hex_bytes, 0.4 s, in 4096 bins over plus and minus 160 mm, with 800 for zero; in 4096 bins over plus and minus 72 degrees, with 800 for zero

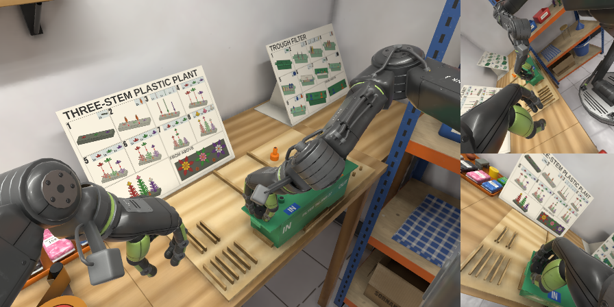R 64 504 468, -1 100 1, -58 -1 81, 18, tips 11 31 124, 22 63 125, 3 65 126, -12 59 122, -28 61 109. L -103 414 284, 1 100 0, -73 0 -68, 20, tips 15 -30 124, 24 -64 126, 6 -65 126, -10 -40 66, -21 -39 60. Base. Camera 614, 0 60 80, 100 0 0

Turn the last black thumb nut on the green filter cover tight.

8067FE7F6805801888F6281F80F7F18008008008008008008008008008008008008037FA7FE800800800CBD800800800800800800800800800800800800800800800800800800
